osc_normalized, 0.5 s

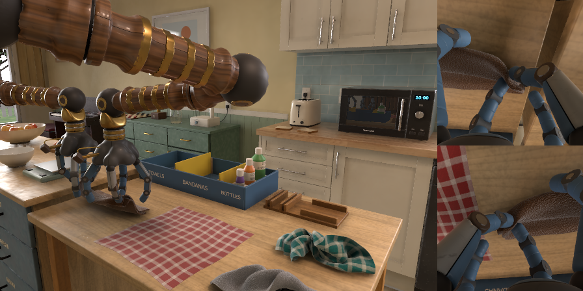R 451 28 72, 0 0 -100, 78 62 0, 3, tips 0 -6 177, 85 0 179, 0 17 178, -69 0 179. L 448 242 71, 0 0 -100, -80 61 0, 4, tips 0 10 177, 85 0 179, 0 -14 176, -59 1 179. Base. Camera -69 -758 437, 77 60 -23, 62 -79 0

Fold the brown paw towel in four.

[-0.167, -0.004, -0.148, 0.000, 0.000, 0.000, 1.00, 0.000, 0.000, 0.000, 0.000, 0.000, 0.000, 0.000, 0.000, 0.000, 0.000, 0.000, 0.000, -0.165, -0.007, -0.142, 0.000, 0.000, 0.000, 1.00, 0.000, 0.000, 0.000, 0.000, 0.000, 0.000, 0.000, 0.000, 0.000, 0.000, 0.000, 0.000, 0.000, 0.000, 0.000]
